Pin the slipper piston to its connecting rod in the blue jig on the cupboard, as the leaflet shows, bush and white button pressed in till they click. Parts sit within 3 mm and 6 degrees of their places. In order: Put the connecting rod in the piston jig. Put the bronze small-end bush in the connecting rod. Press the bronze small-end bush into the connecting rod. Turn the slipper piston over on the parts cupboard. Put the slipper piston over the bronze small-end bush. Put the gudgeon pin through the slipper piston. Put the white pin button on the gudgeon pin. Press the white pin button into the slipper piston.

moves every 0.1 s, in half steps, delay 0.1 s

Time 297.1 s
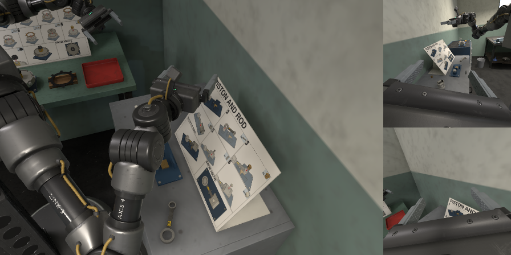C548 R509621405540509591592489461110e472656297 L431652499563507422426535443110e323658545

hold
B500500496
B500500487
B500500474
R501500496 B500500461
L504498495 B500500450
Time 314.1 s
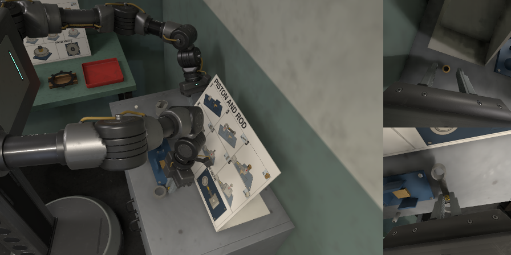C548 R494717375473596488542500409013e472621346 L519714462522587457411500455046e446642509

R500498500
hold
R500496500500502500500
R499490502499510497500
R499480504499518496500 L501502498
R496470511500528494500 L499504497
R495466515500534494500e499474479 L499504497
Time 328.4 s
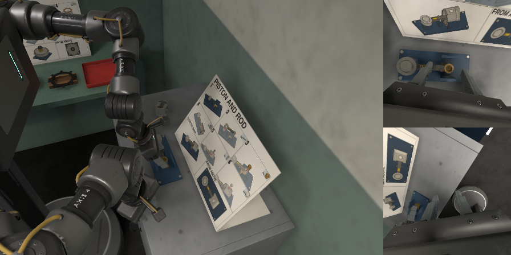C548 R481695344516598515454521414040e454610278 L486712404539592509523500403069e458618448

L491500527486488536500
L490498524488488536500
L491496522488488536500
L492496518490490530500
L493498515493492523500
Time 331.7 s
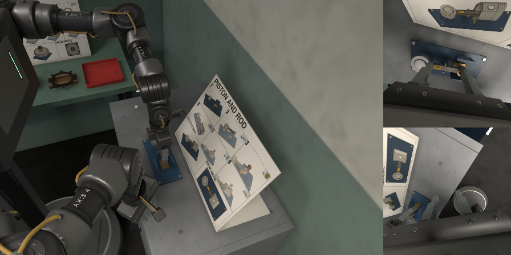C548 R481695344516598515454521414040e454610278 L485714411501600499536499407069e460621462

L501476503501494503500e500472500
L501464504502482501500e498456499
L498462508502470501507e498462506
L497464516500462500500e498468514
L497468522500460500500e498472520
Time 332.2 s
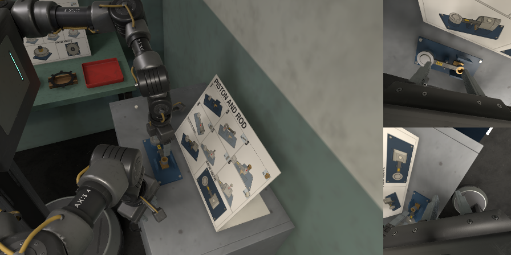C548 R481695344516598515454521414040e454610278 L485707412500600500550500413076e459615462

L499474529500460500500e497476528
L498478531499462502500e498486533
L498482531499462502500e496482530
L498482533500460500500e495474530
L497486535500460500500e495480530
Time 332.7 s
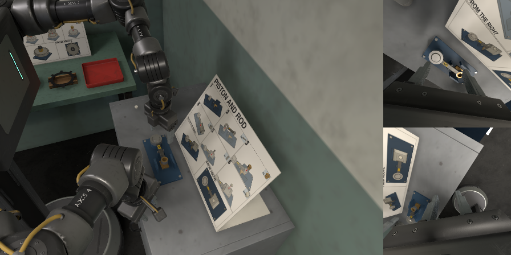C548 R481695344516598515454521414040e454610278 L484701419500600500576500436076e459609469

L496486537500460500500
L496490537500462500500
L498492539500462500500
L496494539499460502500e493492534
L496494537499460502500e491480527
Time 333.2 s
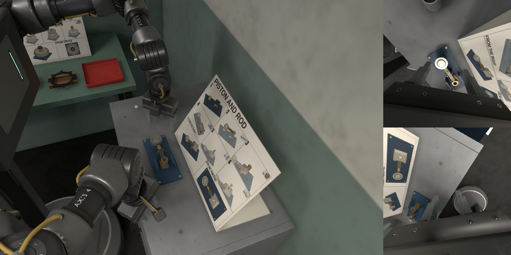C548 R481695344516598515454521414040e454610278 L483698429500600500594500466076e457607479

L496492537500462500500
L498494537500462500500
L498496539500460500500
L498498539502460501500
L496498539502460501500
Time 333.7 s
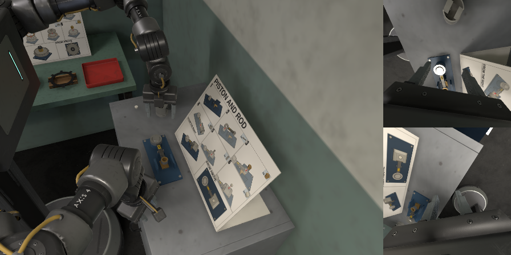C548 R481695344516598515454521414040e454610278 L483697438500600499600500500076e455604487

L496500537500462500500
L496500539500462500500e489494534
L498500539500462500500e488480525
L498500539500460500500
L496502537500460500500
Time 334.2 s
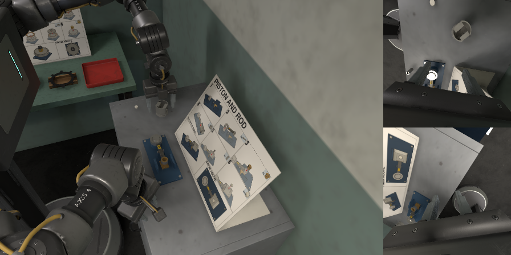C548 R481695345516598515454521414040e454610278 L482697448500600500594500534076e452603495

L496502537500462500500
L498504539500462500500
L498506539500462500500
L496506539499460502500
L496508537499460502500
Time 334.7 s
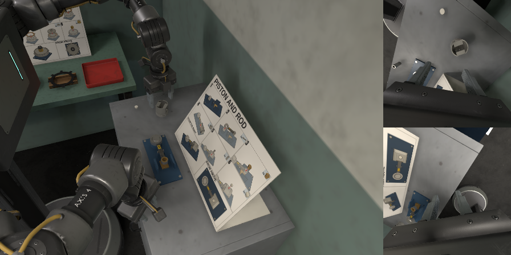C548 R481695344516598515454521414040e454610278 L481698458500600500577500564076e449605503

L496510537500460500500
L497512535500462500500e488506525
L497514535500462500500
L498518533500462500500
L497522528500462500500
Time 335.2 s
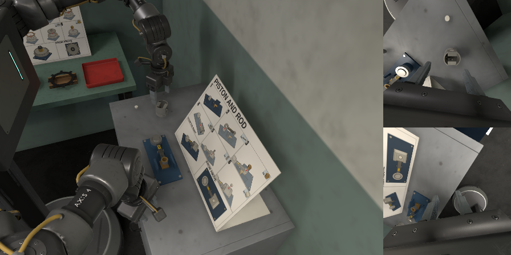C548 R481695344516598515454521414040e454610278 L480701467500600499550501587076e446608511

L498520518500470500500
L501518511500478500500
L501512504
L500508500500496500500
L498504499
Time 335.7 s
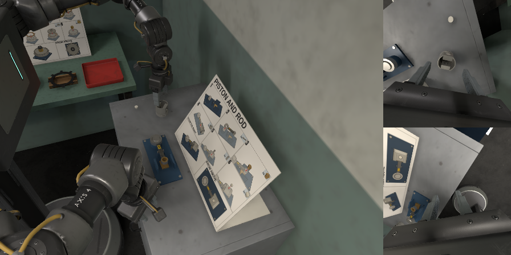C548 R481695344516598515454521414040e454610278 L480705471500600499532501595076e444612514

L498504499
L500502500
hold
hold
hold
L501512498502502501500
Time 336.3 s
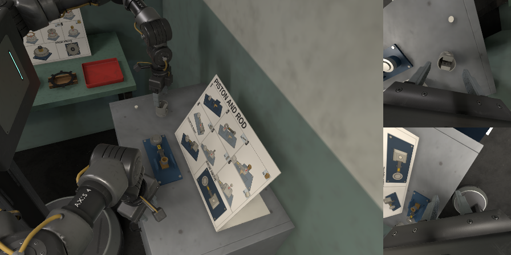C548 R481695344516598515454521414040e454610278 L480706470500600499532501595076e444613514

L501524496
L501532498
L500530500
L499530502
L500528500501500498491
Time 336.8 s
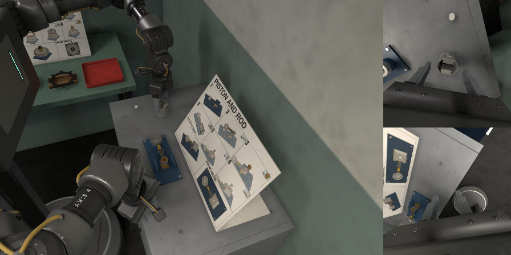C548 R481695344516598515454521414040e454610278 L480712470499600500532500595076e446616512

L500526500
L500522500
L500516500
hold
L500502500
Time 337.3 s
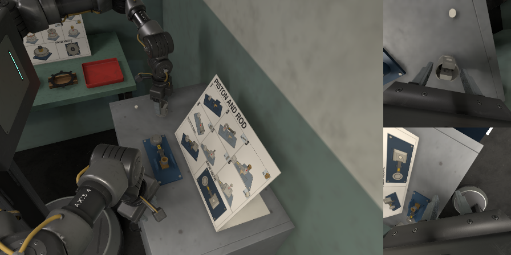C548 R481695344516598515454521414040e454610278 L480718470500600500532500595067e446621512

L500500500500500500460
L500500500500500500460
L500500500500500500460
L500500500500500500490
L500498500500500500490
L500492500500500500490
L500486500
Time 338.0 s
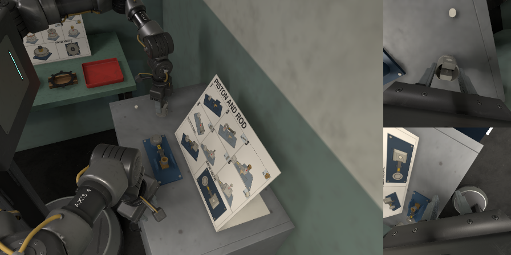C548 R481695344516598515454521414040e454610278 L480718470500600501532499595051e446621512

L500484500e499482502
L498486499
L498490499
hold
hold
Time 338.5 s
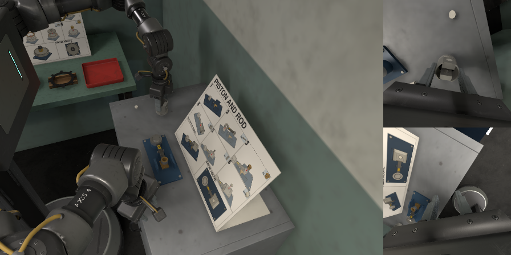C548 R481695344516598515454521414040e454610278 L480715470500600501532499595051e446618512

hold
L500498500500506500500
L500498500500514500500
L500498500500528500500
L498498499500544500500
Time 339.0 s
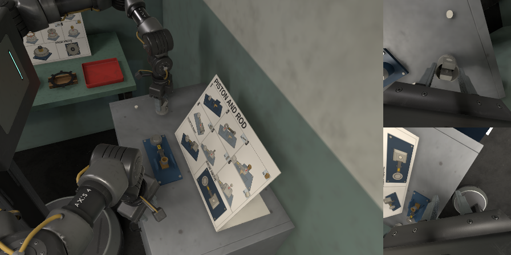C548 R481695344516598515454521414040e454610278 L480715470500600500539500592051e446618512

L498498499500562500500
L500500500500576500500
L500500500500590500500e503478490
L500498500500602500500
L501496498500606500500
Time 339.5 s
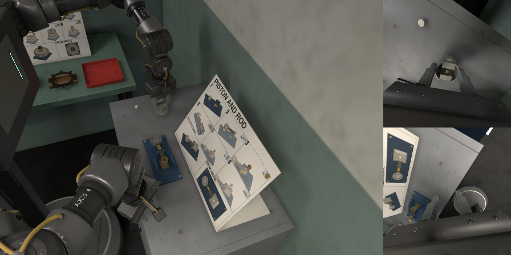C548 R481695345516598515454521414040e454610278 L480715470500600500586500551051e447615511

L498498499500608500500
L500500500500608500500e503480490
L500500500500608500500e502486494
L500498500500610500500e501496496
L498498499500608500500
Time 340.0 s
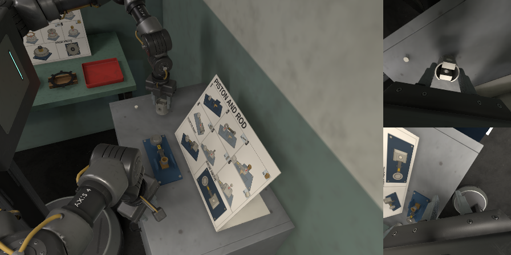C548 R481695345516598515454521414040e454610278 L480715470500600500591500459051e447611509

L498498499500610500500e500500500
L500498500500608500500
L499500502500598500500
L500498500500586500500e499504502
L500498500500572500500
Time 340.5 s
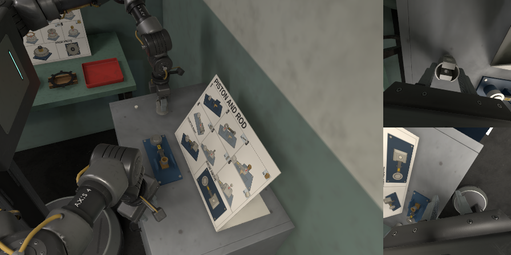C548 R481695345516598515454521414040e454610278 L480715470500600500524500403051e447610508

L500500500500556500500
L500498500500538500500
L498500499500524500500
L498504499
L500508500
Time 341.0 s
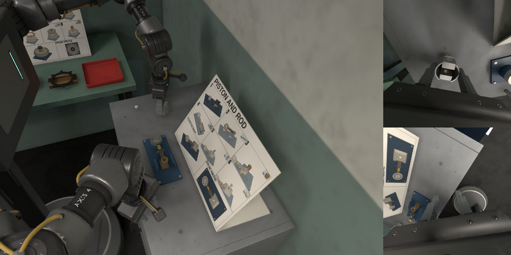C548 R481695344516598515454521414040e454610278 L480715470500600500486500401051e447610508

L500510500
L500510500
L500508500
L500504500500500500525
hold
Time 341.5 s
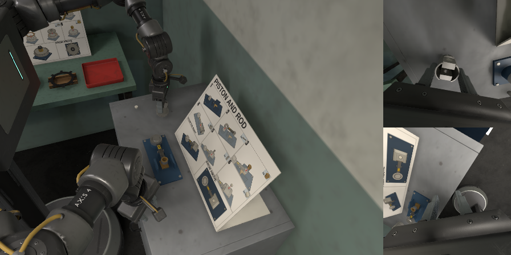C548 R481695345516598515454521414040e454610278 L480718470500600500485500401051e448612508

hold
hold
hold
hold
L496500501499500491500
L493498502498500480500e478510541
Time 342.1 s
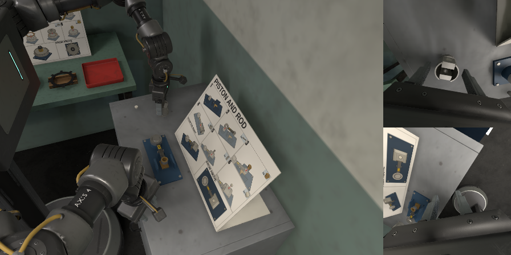C548 R481695344516598515454521414040e454610278 L480718470500600500485500401076e448612508

L491498503497500472500e469522557
L488496505494500467500
L486494504493500462500
L487494500493500462500
L487494500493502462500
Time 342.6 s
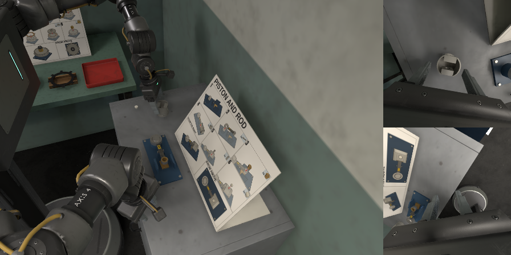C548 R481695345516598515454521414040e454610278 L478717471527596496485500401076e441616520

L487494500493502462500
L487492502493500462500
L485492501493500462500
L485490501492500461500
L485490499492500461500
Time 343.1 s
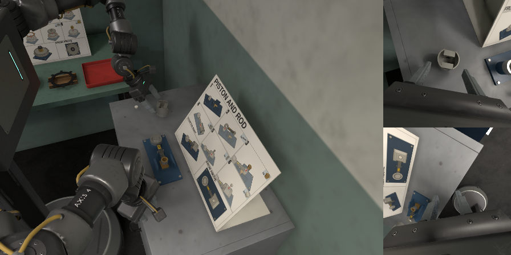C548 R481695344516598515454521414040e454610278 L474715471557582491485500401076e430624532

L487490500494500467500
L488490498495500471500
L490490499495500471500e394612535
L492490506495500471500e393624518
L492488512497500470500e405616501
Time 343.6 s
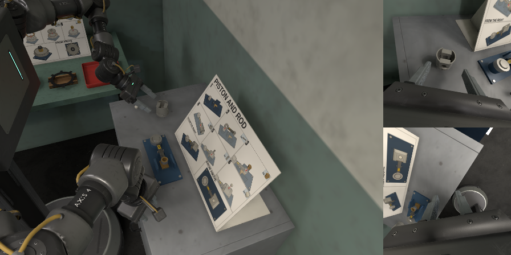C548 R481695344516598515454521414040e454610278 L471713470576564488485499401076e409646544

L492490510497500470500e427596491
L494492506496500473500
L499496504498500480500
L504500501
L506502500
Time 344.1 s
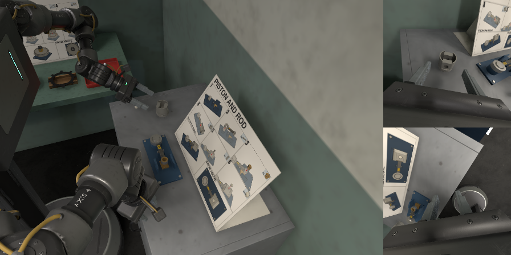C548 R481695344516598515454521414040e454610278 L469711472587548487485500401076e393665543

hold
L503500499
hold
hold
L512508495500498500500
L523516495
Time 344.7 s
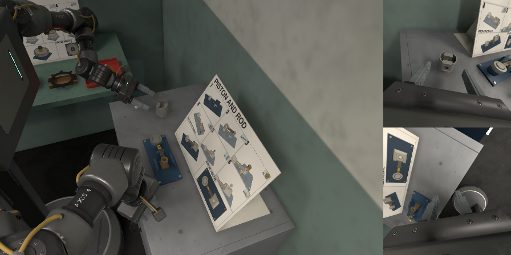C548 R481695344516598515454521414040e454610278 L470711472587547487485500401076e393666543

L527518494500498500500
L525516495
L523516495
L520516498500500500491
L518514497
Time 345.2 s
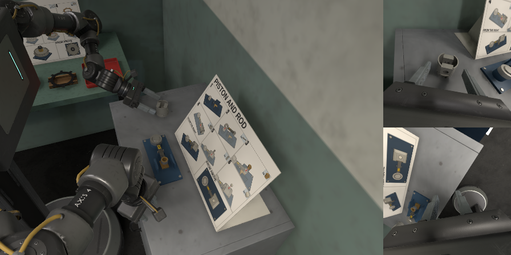C548 R481695344516598515454521414040e454610278 L476716470587547488487500401076e397668540

L518512497
L513508498
L506504500
L500502500
hold
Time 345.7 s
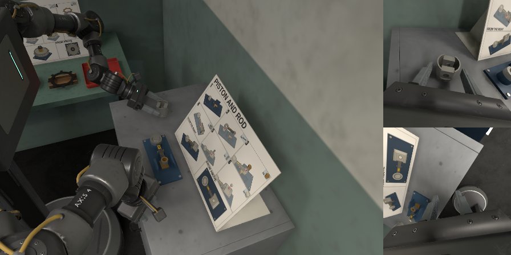C548 R481695344516598515454521414040e454610278 L479718470587547488487500401067e399668539

L498500499500500500460
L500500500500500500460
L500500500500500500460
L500500500500500500460
L500500500500500500490
L500500500500500500490
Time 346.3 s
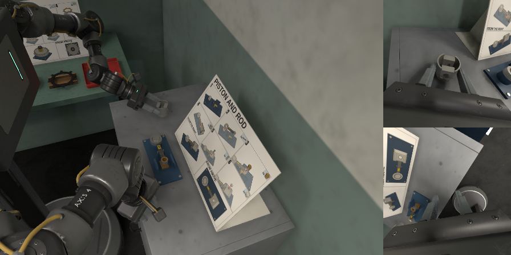C548 R481695344516598515454521414040e454610278 L479718470587547488487500401050e399668539

L500498500500500500490
L500488500
L500476500
L500468500
L498464499
L500466500
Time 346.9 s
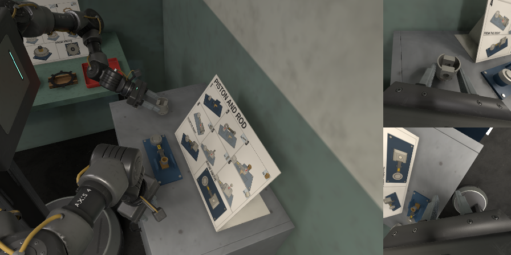C548 R481695344516598515454521414040e454610278 L479713470587547488487500401050e399666540

L500472500
L500484500
hold
hold
hold
L499488496492498504500e511480506
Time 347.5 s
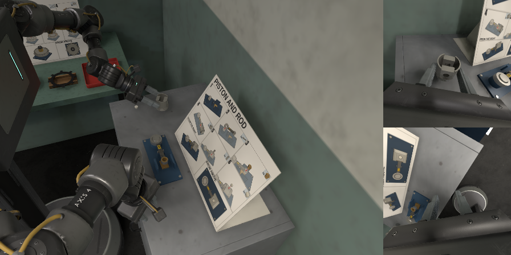C548 R481695344516598515454521414040e454610278 L479709470587547488487500401050e399664541

L501476492483496507500
L504468482475492513500
L504468474471490518500
L505466466469488519500
L507470460469486519500
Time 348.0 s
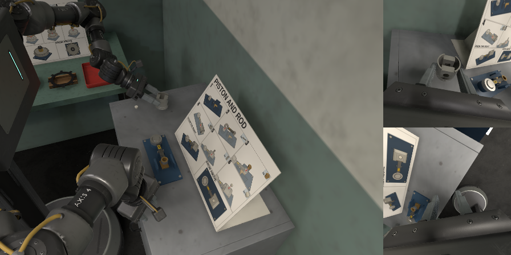C548 R481695345516598515454521414040e454610278 L480704467584552485492484402050e404655543

L508476456469486519500
L508480456470486520500
L506484456470486522500
L505486453470484522500
L505490451472482522500
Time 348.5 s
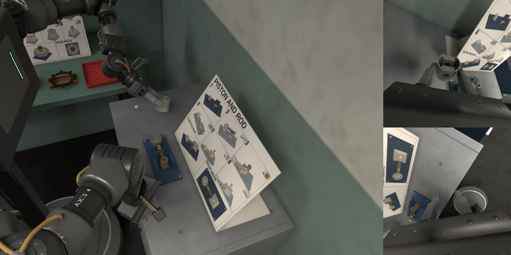C548 R481695345516598515454521414040e454610278 L482698456577560479508458410050e421639538

L507490452474482523500e574438440
L508492450474482523500e565446441
L507494452474482523500e551456447
L505496451474480523500
L505494451474480523500
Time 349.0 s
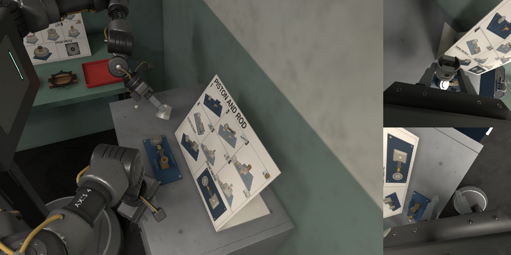C548 R481695344516598515454521414040e454610278 L484696444568568474531441425050e437626524

L506494449474480523500
L506496449475480524500
L506498449475480524500
L506498449477478524500
L508500450477478524500
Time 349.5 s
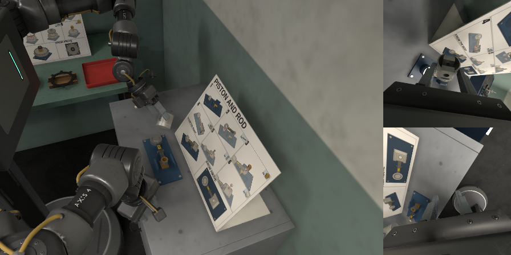C548 R481695344516598515454521414040e454610278 L486695432559575470555436447050e446622513

L508500450477478524500
L505502451479478525500
L505502451479478525500e519496462
L506502449482478524500e518498458
L508502450482478524500
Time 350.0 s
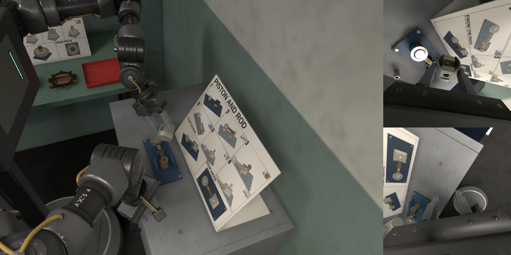C548 R481695344516598515454521414040e454610278 L488696419548581465577442472050e451621502

L507504452483478526500
L507506452483476526500
L505508451483476526500
L505510451485476527500
L507510454485476527500
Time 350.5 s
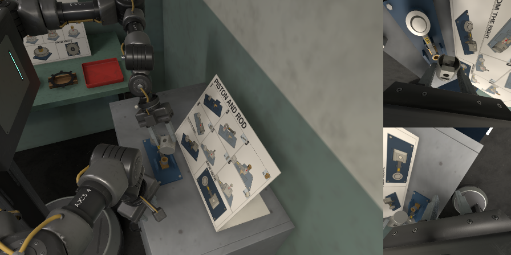C548 R481695344516598515454521414040e454610278 L490698406537585462591459497050e455624492

L507512454487476527500
L505516453488476525500
L506520456489474526500
L505524459489474526500
L503530465491476527500e504520461
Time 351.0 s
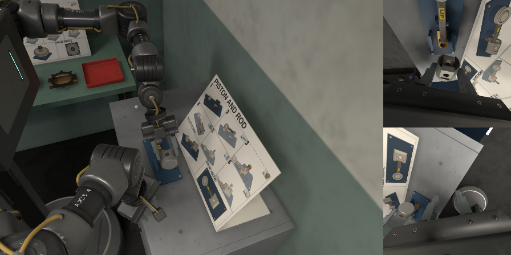C548 R481695344516598515454521414040e454610278 L492702394525588458596483521050e458630481

L501536477493480521500
L501540490495486515500
L498542499
L497540503
L497526510
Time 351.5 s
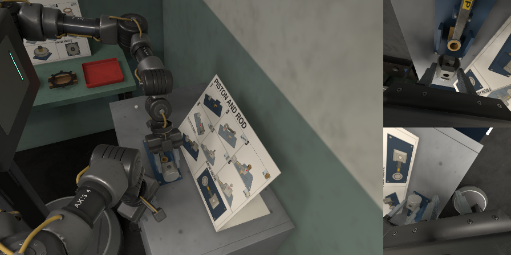C548 R481695344516598515454521414040e454610278 L492711389516589457593500536050e458637475

L496512513
L496502513
L495500509
L496498505
L499498504
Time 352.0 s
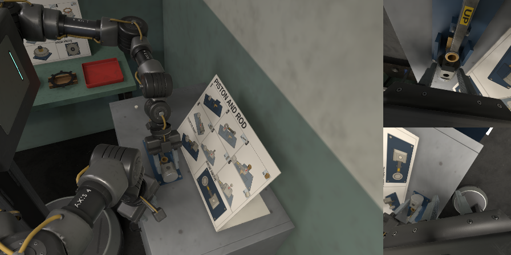C548 R481695344516598515454521414040e454611278 L491715392517589457593500536050e457639477

hold
L499498502
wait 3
L497498503497498501500
L496496505
L495496509
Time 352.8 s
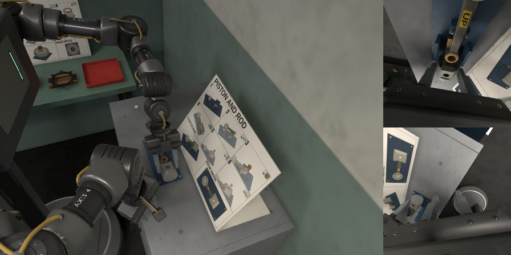C548 R481695344516598515454521414040e454611278 L491715392517588456593500536050e457639478

L496496511
L495498515
L493500516
L492500518
L492500518
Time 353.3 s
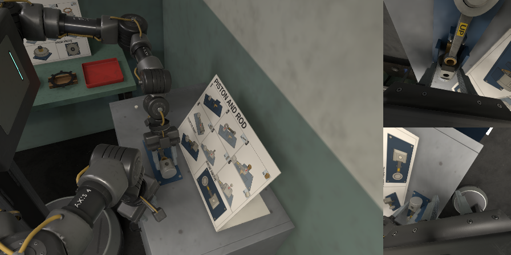C548 R481695344516598515454521414040e454611278 L490715395516588456593501537050e456640482

L492500518
L492500518
L494500517
L495500515
L496500513
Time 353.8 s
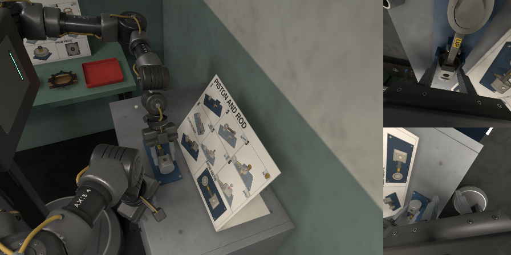C548 R481695344516598515454521414040e454611278 L488715400517588456593501537050e455640487

L496500511
L496500507
L496500505
hold
hold
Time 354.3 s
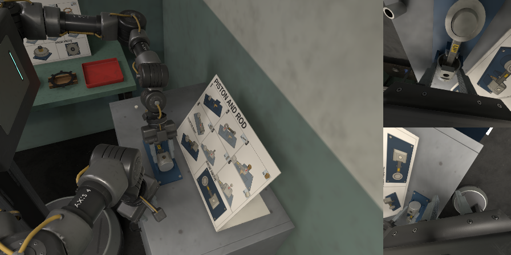C548 R481695344516598515454521414040e454611278 L487715402517588456593501537050e454640489

L499500502500500500512
hold
hold
hold
hold
hold
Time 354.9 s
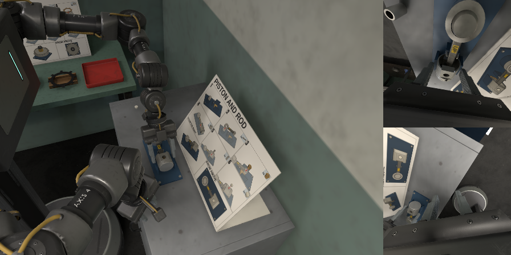C548 R481695344516598515454521414040e454611278 L487715402517588456593501536062e454640489

R497490510499494497500 L500484500
R493480523499486497500 L500468500
R485476546497476495500 L498452508503508497500e505458504
R478480562496470494500 L493448516509516492481e504450508
R474486574496466492500 L486454531513524487500e501448517
R473492577496464492500 L479468544514530483481
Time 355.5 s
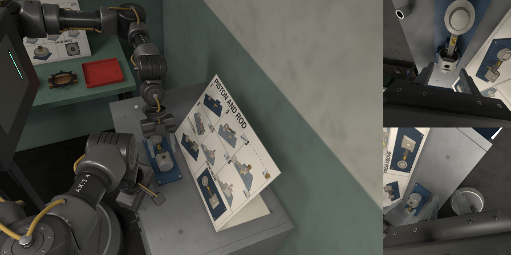C548 R479691352517597516468521408040e457607284 L487706404517589457595497532057e455633490

R473496582496462492500 L476476553516532484500
R473498582494462492500 L476482555516532484500
R471504581494464492500 L476488555518532485500
R472506579496464492500 L475490557517532487500
R472508579496462492500e523496583 L473492556517532487500
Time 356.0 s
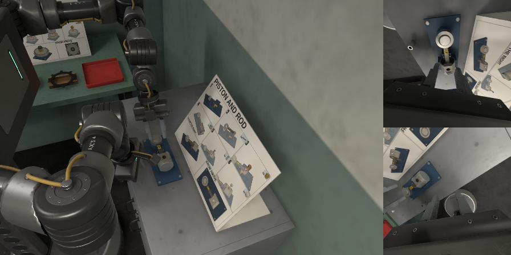C548 R472690372519597517500517402040e466605303 L481700416519592465598481504038e453624498

R472512579495462490500 L473494556517532487500
R472514579495464490500 L473498556519532487500e486476529
R472518579494464492500 L474498559518532489500e484472529
R475522576494464492500 L473500556518532489500
R474526574495464490500 L474502555518532491500
